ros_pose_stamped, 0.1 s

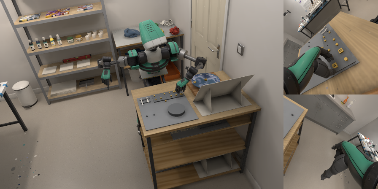R 400 -475 177, -1 0 -100, 94 -35 0, 70, tips 15 -12 123, 16 102 125, 6 44 74, -10 40 66, -22 39 60. L 543 118 51, -1 1 -100, 2 100 1, 30, tips 15 -24 125, 24 -69 126, 6 -69 125, -10 -40 66, -21 -39 59. Base. Camera 2096 -417 1246, -80 10 -59, 21 97 -12
right_pose: {position: {x: 0.4001, y: -0.4751, z: 0.1772}, orientation: {x: -0.820, y: -0.572, z: 0.003, w: 0.000}}
right_gripper: {position: 0.0701}
right_thumb: {thumb_x: 0.0153, thumb_y: -0.0120, thumb_z: 0.1231}
right_index: {index_x: 0.0155, index_y: 0.1024, index_z: 0.1248}
right_middle: {middle_x: 0.0063, middle_y: 0.0438, middle_z: 0.0742}
right_ring: {ring_x: -0.0097, ring_y: 0.0398, ring_z: 0.0665}
right_little: {little_x: -0.0216, little_y: 0.0391, little_z: 0.0601}
left_pose: {position: {x: 0.5432, y: 0.1185, z: 0.0510}, orientation: {x: -0.012, y: -1.000, z: -0.003, w: 0.006}}
left_gripper: {position: 0.0296}
left_thumb: {thumb_x: 0.0150, thumb_y: -0.0242, thumb_z: 0.1249}
left_index: {index_x: 0.0237, index_y: -0.0686, index_z: 0.1257}
left_middle: {middle_x: 0.0061, middle_y: -0.0689, middle_z: 0.1254}
left_ring: {ring_x: -0.0096, ring_y: -0.0401, ring_z: 0.0661}
left_little: {little_x: -0.0214, little_y: -0.0392, little_z: 0.0592}
base: {forward: 0.0000, left: 0.0000, turn_left: 0.000}

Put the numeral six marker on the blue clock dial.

right_pose: {position: {x: 0.3998, y: -0.4750, z: 0.1772}, orientation: {x: -0.820, y: -0.572, z: 0.003, w: 0.000}}
right_gripper: {position: 0.0698}
right_thumb: {thumb_x: 0.0157, thumb_y: -0.0116, thumb_z: 0.1231}
right_index: {index_x: 0.0154, index_y: 0.1053, index_z: 0.1237}
right_middle: {middle_x: 0.0062, middle_y: 0.0439, middle_z: 0.0739}
right_ring: {ring_x: -0.0097, ring_y: 0.0399, ring_z: 0.0664}
right_little: {little_x: -0.0214, little_y: 0.0391, little_z: 0.0600}
left_pose: {position: {x: 0.5431, y: 0.1184, z: 0.0479}, orientation: {x: -0.011, y: -1.000, z: -0.002, w: 0.004}}
left_gripper: {position: 0.0300}
left_thumb: {thumb_x: 0.0158, thumb_y: -0.0238, thumb_z: 0.1248}
left_middle: {middle_x: 0.0060, middle_y: -0.0683, middle_z: 0.1253}
left_ring: {ring_x: -0.0096, ring_y: -0.0401, ring_z: 0.0663}
left_little: {little_x: -0.0215, little_y: -0.0390, little_z: 0.0592}
base: {forward: 0.0001, left: 0.0000, turn_left: 0.000}
